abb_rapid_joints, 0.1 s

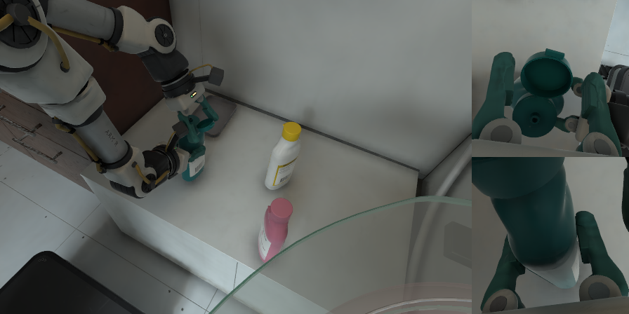R joints -20 90 -8 86 16 -57 7, 554 -114 129, 89 1 -46, 1 -100 0, 43. L joints -25 90 0 32 36 50 92, 559 -153 216, -1 -49 -87, -100 2 0, 62. Torso joints 512. Camera 215 -397 639, 56 26 -78, 47 -88 4
T_ROB_R: MoveAbsJ [-19.6,90.3,-7.9,86.3,15.8,-57.4,7.4], vmax, fine, tool0;
T_ROB_R: g_MoveTo 42.7;
T_ROB_L: MoveAbsJ [-25.4,90.2,-0.1,32.5,35.8,50.3,92.4], vmax, fine, tool0;
T_ROB_L: g_MoveTo 61.6;
Set_torso [511.7];

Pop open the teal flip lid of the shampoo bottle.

T_ROB_R: MoveAbsJ [-19.7,90.1,-7.8,86.3,16.4,-57.2,7.2], vmax, fine, tool0;
T_ROB_R: g_MoveTo 33.1;
T_ROB_L: MoveAbsJ [-24.8,84.9,0.3,39.2,36.0,49.2,91.0], vmax, fine, tool0;
